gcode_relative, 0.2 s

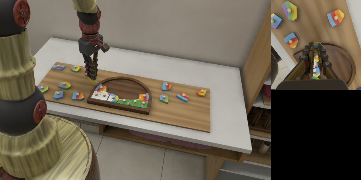R 500 101 98, 0 0 -100, 98 -21 0, 9. Base. Camera -235 -396 792, 69 28 -67, 42 -91 5

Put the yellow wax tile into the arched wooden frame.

G91 G1 X-0.1 Y-29.5 Z1.0 A0.2 B0.1 C-16.1 S0.0
